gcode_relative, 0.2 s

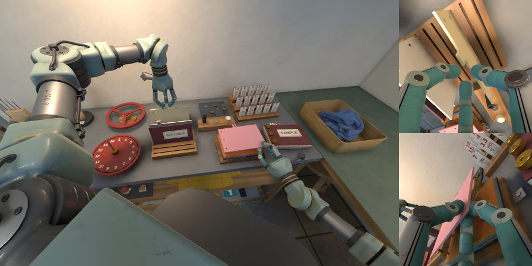R 584 -22 81, 68 73 2, 1 2 -100, 0, tips 0 -9 146, 5 4 146, -5 5 146. L 538 446 175, 0 0 -100, 80 60 0, 17, tips 0 17 146, 14 -8 145, -14 -8 145. Base. Head 28 48. Camera 95 38 624, 59 31 -75, 46 -89 0

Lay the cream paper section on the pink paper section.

T1 G91 G1 X0.1 Y-0.3 Z-2.5 A-1.1 B-0.6 C0.1 S37.9
T2 G91 G1 X-0.8 Y0.2 Z-14.8 A0.0 B0.0 C0.0 S7.1
T2 M100 (thumb) 0.0 -6.2 -3.0
T2 M100 (index) -9.6 5.3 -3.9
T2 M100 (middle) 8.6 5.6 -4.4
